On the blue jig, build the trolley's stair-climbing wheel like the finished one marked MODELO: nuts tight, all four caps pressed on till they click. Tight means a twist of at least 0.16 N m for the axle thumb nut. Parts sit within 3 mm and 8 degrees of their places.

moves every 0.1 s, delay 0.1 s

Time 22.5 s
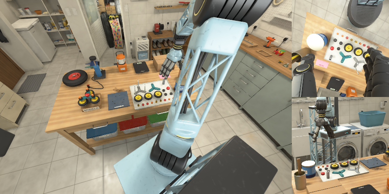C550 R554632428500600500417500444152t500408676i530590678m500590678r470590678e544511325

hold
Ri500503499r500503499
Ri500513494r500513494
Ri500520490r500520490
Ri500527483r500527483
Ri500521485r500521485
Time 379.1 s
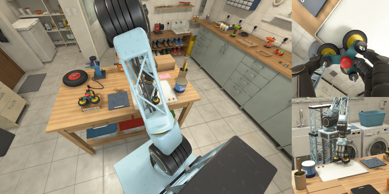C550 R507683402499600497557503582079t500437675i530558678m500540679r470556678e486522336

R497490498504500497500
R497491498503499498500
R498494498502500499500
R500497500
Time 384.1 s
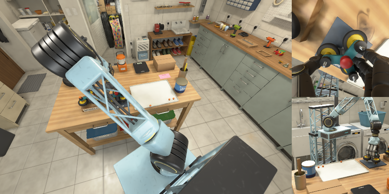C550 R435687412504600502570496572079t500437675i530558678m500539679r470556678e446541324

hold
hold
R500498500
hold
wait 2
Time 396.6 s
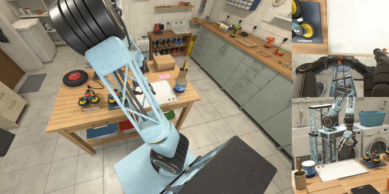C550 R486668404501600500597499524009t500481658i530606671m500513660r470608669e468523319

R450502511
R452501510
R455501510
R458502509i500499500r500498501e479515498
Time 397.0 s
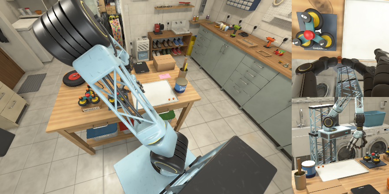C550 R465669409501600500597499524009t500481658i530607670m500513660r470608670e458529318

R466502508i500497501r500497501
R475501505i500497502r500497502
R488500503t500502499i500499501m500496499r500499501
R497500501i500501500r500501500
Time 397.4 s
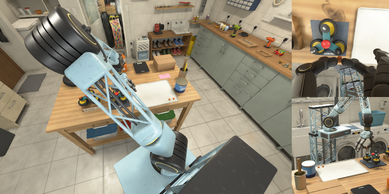C550 R451669412501600500597499525009t500481658i530604671m500513660r470605671e452533318

Ri500502499r500501499
Rr500501499
hold
hold
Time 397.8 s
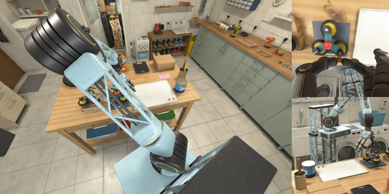C550 R451669412500600500597500525009t500480658i530606671m500512660r470606671e453533318

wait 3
R501508500i500501499m500496498r500501499
R502516500
R501518501
R501514500
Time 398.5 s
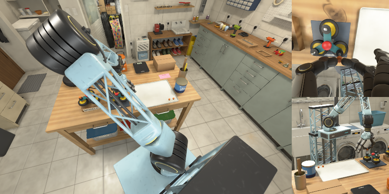C550 R452674412500600500597500525009t500480658i530606670m500512660r470607670e451535320

R501511500
R500509500
hold
R500501500
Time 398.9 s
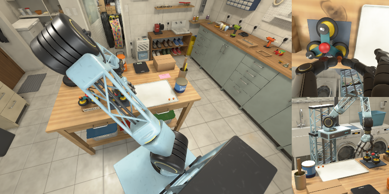C550 R452679412500600500597500525009t500480658i530607670m500513660r470607670e450536322

Rt500503499
hold
R500500500i500501500m500495497
R500501500i500501499r500501500
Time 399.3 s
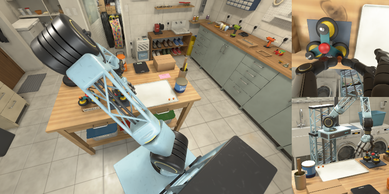C550 R452679412500600500597500525009t500480658i530607670m500512660r470607670e450536322

R500502500i500502499r500502499
R500503500r500502499
Ri500503498r500502498
R500505500i500503498r500503498
R500507500t500503499i500503498r500504498
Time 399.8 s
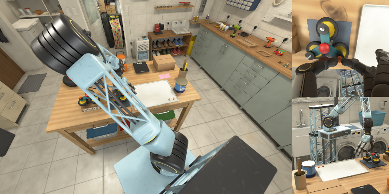C550 R452679412500600500597500525009t500481658i530610668m500513660r470609668e450536323

R501508500i500503498r500504498
R501510500i500503498r500503498
R501511500i500503498
R501512500
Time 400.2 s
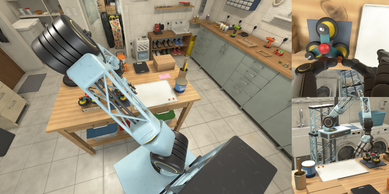C550 R451680412500600500597500525009t500480656i530613666m500513658r470614666e450537323

R501513500r500501499
R501514500
R501514500
hold
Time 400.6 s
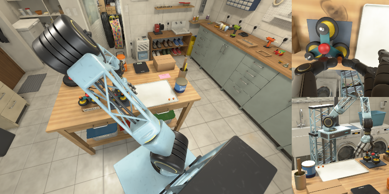C550 R451680413499600500597501525010t500480655i530615665m500514657r470615665e450537324

hold
R501515500
R501516500
R501516500
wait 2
R501508500t500502501m500497501
R501501500t500500501m500499500
R501499500t500499500m500501500
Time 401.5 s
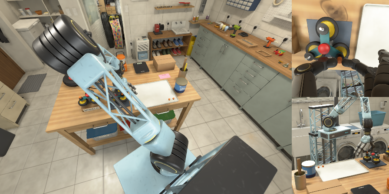C550 R452680412500600500597500525010t500480655i530615665m500514657r470615664e450536323

R501499500
R500498500t500498500m500502500
R500497500t500498500m500502500
R500496500t500495500m500504500
